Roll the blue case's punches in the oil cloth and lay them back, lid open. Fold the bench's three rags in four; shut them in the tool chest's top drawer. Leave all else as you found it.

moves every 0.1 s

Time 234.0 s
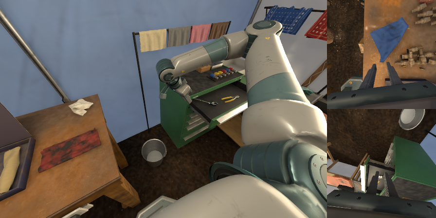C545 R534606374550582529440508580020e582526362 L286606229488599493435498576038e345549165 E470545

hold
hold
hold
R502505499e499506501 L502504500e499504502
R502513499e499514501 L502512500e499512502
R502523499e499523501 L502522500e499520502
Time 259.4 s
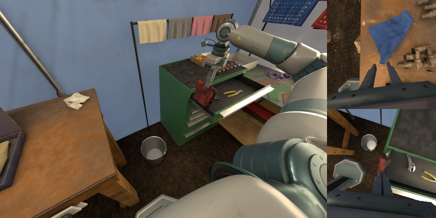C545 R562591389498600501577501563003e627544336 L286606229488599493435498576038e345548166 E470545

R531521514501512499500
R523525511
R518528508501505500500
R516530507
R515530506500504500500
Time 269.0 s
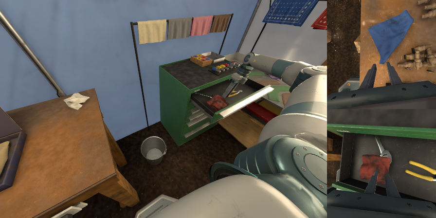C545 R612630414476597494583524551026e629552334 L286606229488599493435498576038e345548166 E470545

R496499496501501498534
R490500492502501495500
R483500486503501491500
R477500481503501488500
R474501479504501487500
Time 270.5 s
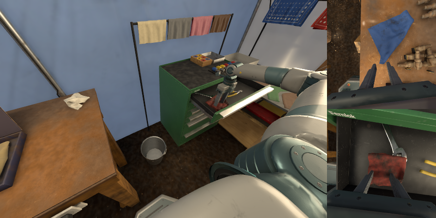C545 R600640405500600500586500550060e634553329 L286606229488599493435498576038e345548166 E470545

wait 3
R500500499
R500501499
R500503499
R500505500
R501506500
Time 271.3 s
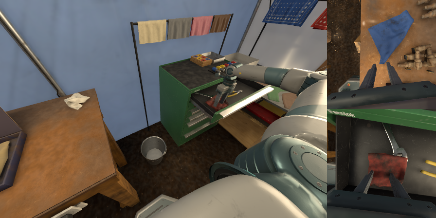C545 R600642405500600500586500550060e633554330 L286606229488599493435498576038e345548166 E470545

R501507499
R501507499500500499500
R500508499
R500507500
R500507500
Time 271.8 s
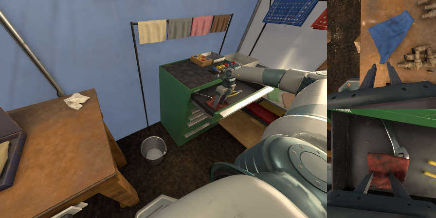C545 R600645405500600500586500550060e633554330 L286606229488599493435498576038e345548166 E470545

R500507499
R501499499
hold
R501499500
hold
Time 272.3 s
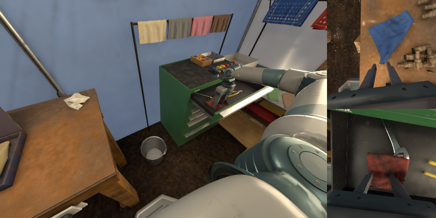C545 R600645405501600500586499550060e633554330 L286606229488599493435498576038e345548166 E470545

hold
hold
R500493499 L499499498500500500497
R499485498500499501500 L498500496500499500500
R498472498501498501500 L495501493501498500500
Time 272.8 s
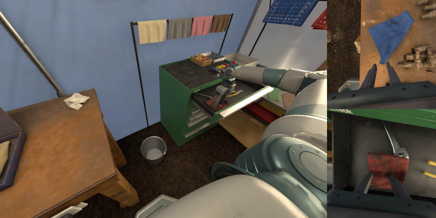C545 R599643405500600500586500551060e633554330 L286606229488599493435498576035e345548166 E470545

R497462497500496501500 L493502491
R497456496500496500500 L492502489501497499500
R496454495500495500500 L491502488501497499500
R490455493500494501500 L491503488501497499500
R481458490500492503500 L490503487501497499500
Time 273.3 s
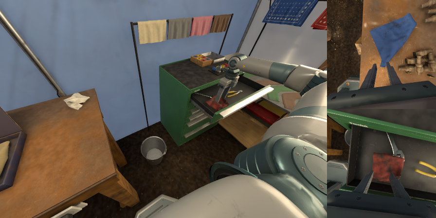C545 R598628404500600501583500555060e635552327 L283607225489599493432497574035e345549165 E470545

R468462484499489504500 L490503486501497499500
R456466479499486506500 L489503484501497500500
R447469476498483507500 L488504483501496500500
R441472473498482507500 L487505483501496500500
R439473472498481508500 L487505483501496499500
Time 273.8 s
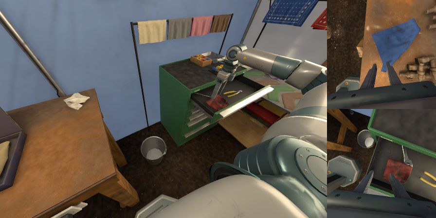C545 R582615397493600499572506569060e635551328 L278609219490599494429497570035e345549164 E470545

R438473471498481508500 L487504483501496499500
R438473471498481508500 L488504482
R438473470498481508500e485490517 L488504482501496500500
R438473470498481508500e483488519 L488504482501496500500
R438473471498481509500e482487520 L488504483501496500500
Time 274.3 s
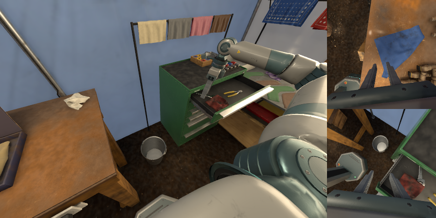C545 R558605386484599494551514585060e631549333 L273611213492600495426497567035e346550164 E470545

R438475471498482509500e480486521 L488505483501497500500
R438477471498482510500e478488522 L489505484501497500500
R436482472500482511500 L490505485500497499500
R434487472501483513500 L491505487500497499500
R432491472502483515500 L492506489500497499500
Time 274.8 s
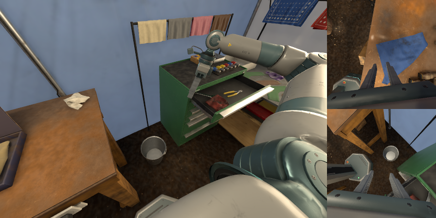C545 R533596375474596488527519594060e623544341 L269613207493600496423497563035e345550164 E470545

R432494472502484516500 L492506490500497500500
R432495472502484517500 L493506490500497500500
R432495473502484517500e476498520 L493506490500497500500
R431495473502484517500e472498522 L493506490500497499500
R431495473503483517500e469498523 L493507490500497499500
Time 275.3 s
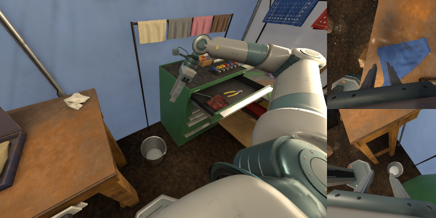C545 R506594365458589483502519598060e615543348 L265616203494600496420498560035e345550166 E470545

R431496472503484517500e468500523 L493507490500497499500
R431495472503484517500 L493507490500497500500
R432495472502484517500 L493506490500497500500
R432495472502484517500 L493506491500497500500
R433495472502484517500 L493506491500497499500
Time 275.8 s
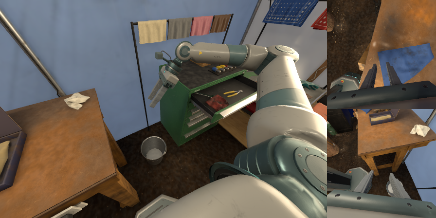C545 R480593354445580475477514596060e601544357 L262619200495600496418499557035e344550169 E470545

R433495472503484517500e454508523 L493506491
R433494472503484517500 L493506490500497499500
R435494472503484516500 L493506490
R443495475502486515500 L494505492
R455496480502489512500 L496504494500498500500
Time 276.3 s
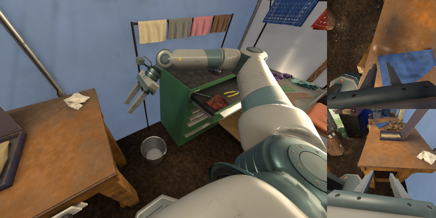C545 R454591343436568465455504589060e583547366 L259622196497600496416500554035e343551173 E470545

R472497487
L500499497
R496498497500499502500
hold
hold
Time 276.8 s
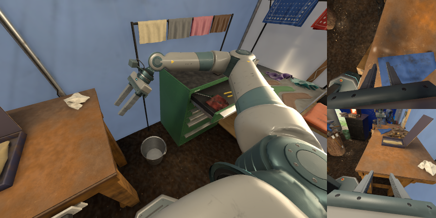C545 R447591340434564462449500586060e577550367 L258623195497600495415500553035e342551174 E470545

hold
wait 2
R502499500
R503499500
hold
hold
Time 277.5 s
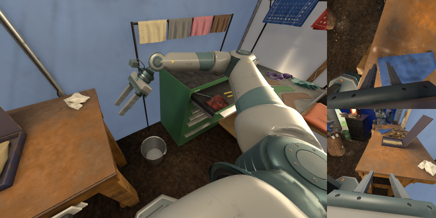C545 R447591340434564461449500586060e577550367 L258623195497600495415500553035e342551174 E470545

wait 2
L501502499501500500500
L500507499
L499513498502500499500
L498517498
L497519498
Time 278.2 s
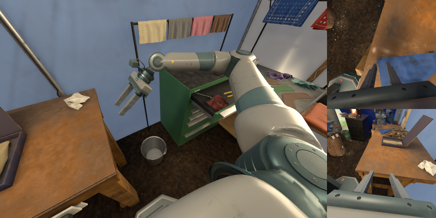C545 R447591340434564461449500586060e577550367 L258627195498600497415500553035e342553176 E470545

L498518498501500499500
L499515498
L501511499
hold
hold
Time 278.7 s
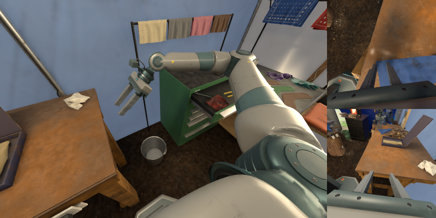C545 R447591340434564461449500586060e577550367 L257633194499600498415500553035e341555180 E470545

hold
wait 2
L501499500
L501500500
hold
L502500500
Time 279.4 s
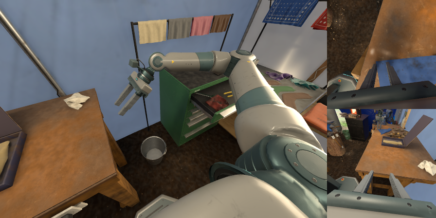C545 R447591340434564461449500586060e577550367 L257633194499600498415500553035e341555181 E470545

hold
L502500499
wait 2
L502500500500500500490
L502501500500500500490
L502501500500500500490
L502501499500500500490
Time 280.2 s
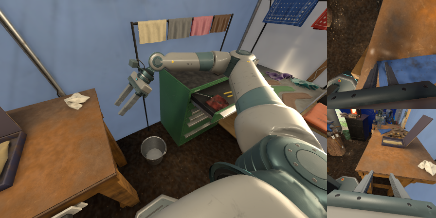C545 R447591340434564461449500586060e577550367 L257633194499600498415500553025e341556181 E470545

L502500499500500500490
L501501499500500500492
L501501499500500500492
hold
hold
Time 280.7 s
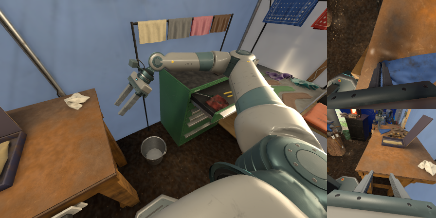C545 R447591340434564461449500586060e577550367 L256633194499600498415500553006e340556181 E470545

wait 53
L501498500
hold
L502498500500500501495
hold
L502498499
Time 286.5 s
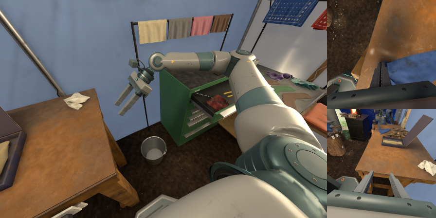C545 R447591340434564461449500586060e577550367 L257633194499600498415500553002e341555180 E470545

L502498499500500500500
hold
hold
hold
hold
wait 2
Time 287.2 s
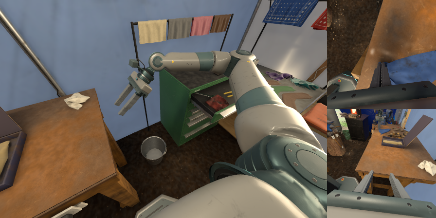C545 R447591340434564461449500586060e577550367 L257633194499600498415500553002e341555180 E470545

E509499
E533497
E564493
E589490
E595490
